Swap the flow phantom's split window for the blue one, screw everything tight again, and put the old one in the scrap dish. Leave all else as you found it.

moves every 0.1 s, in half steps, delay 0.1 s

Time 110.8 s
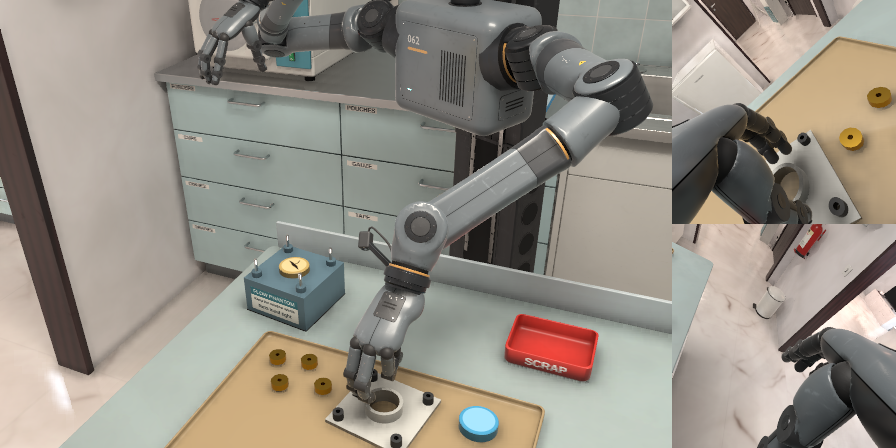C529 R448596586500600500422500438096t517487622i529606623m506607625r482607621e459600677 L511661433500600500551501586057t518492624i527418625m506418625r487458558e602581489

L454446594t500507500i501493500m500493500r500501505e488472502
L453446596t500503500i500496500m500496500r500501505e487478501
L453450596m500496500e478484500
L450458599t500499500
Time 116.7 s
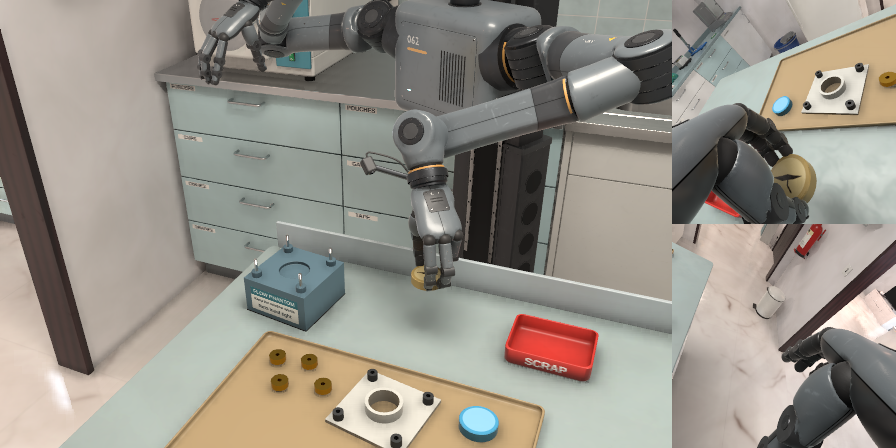C529 R448597586500600500422500438096t517487622i529606623m506607625r482607621e459600677 L538648474499600500471500596047t517487624i526424625m506423624r487458557e616572494

L614522457501452498500
L614522457501454498500
L611522458499456497500
L604520461498458499500
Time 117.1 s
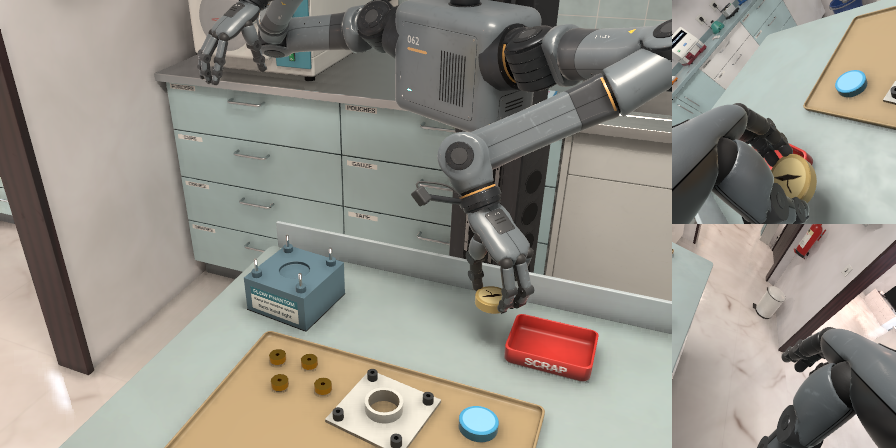C529 R448597586500600500422500438096t517487622i529606623m506607625r482607621e459600677 L563653465500600500440499580047t517487624i526424625m506423624r487458557e629570500

L591518465500462500500
L579516469501468498500
L563512476501474498500
L549508481498480499500
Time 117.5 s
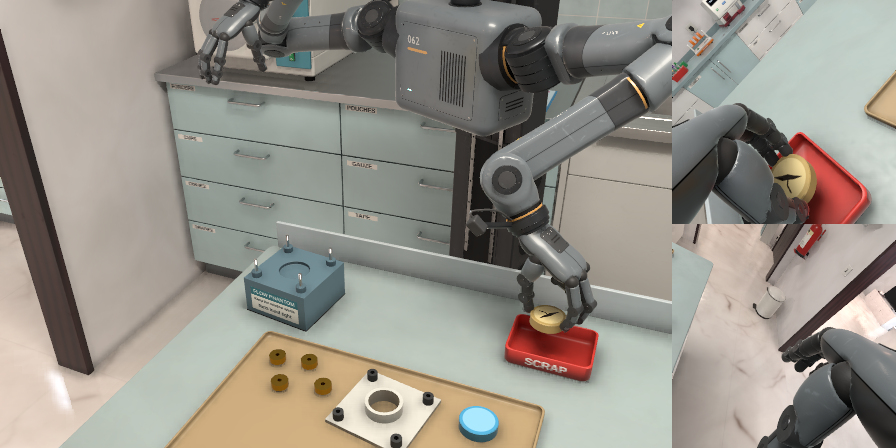C529 R448596586500600500422500438096t517487622i529606623m506607625r482607621e459600677 L583657458500600500421500561047t517487624i526424625m506423624r487458557e635567505

L536506486498486499500
L520504493500492500500
hold
hold
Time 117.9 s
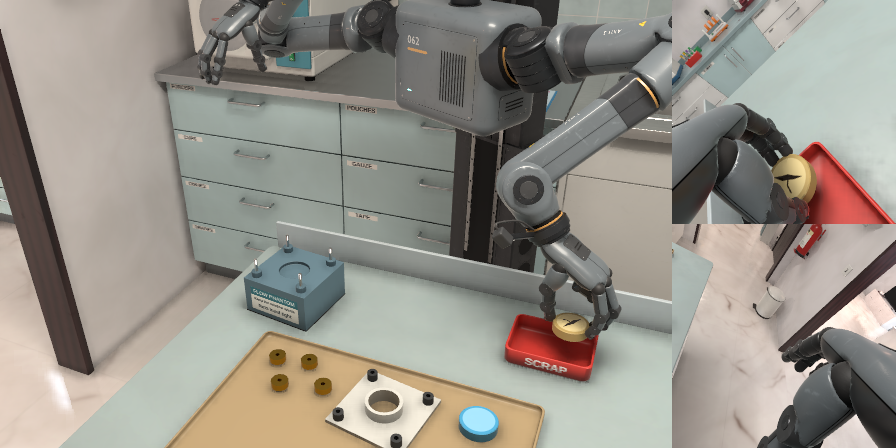C529 R448596586500600500422500438096t517487622i529606623m506607625r482607621e459600677 L589658455500600500415500553047t517487624i526424625m506423624r487458557e637566507

hold
hold
L486514509500506500500
L476532516500510500500
L478546517500508500500
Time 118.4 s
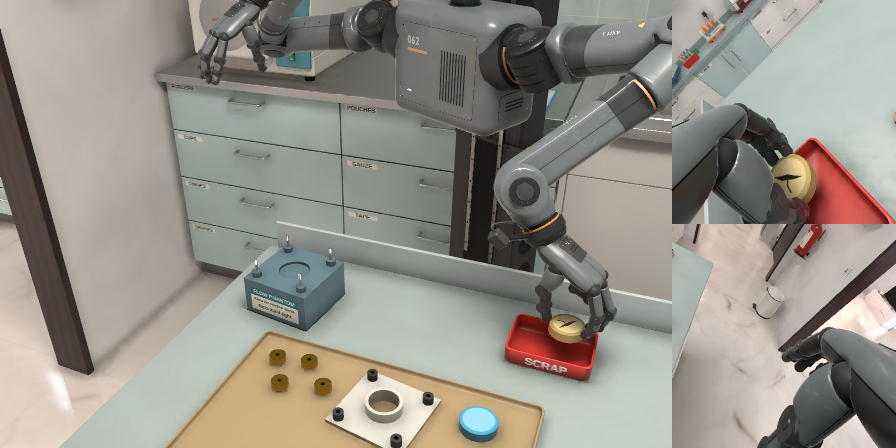C529 R448596586500600500422500438096t517487622i529606623m506607625r482607621e459600677 L587660456500600500417500556047t517487624i526424625m506423624r487458557e637567506

L483550510500506500500
L491542505
L499532502
L501516503
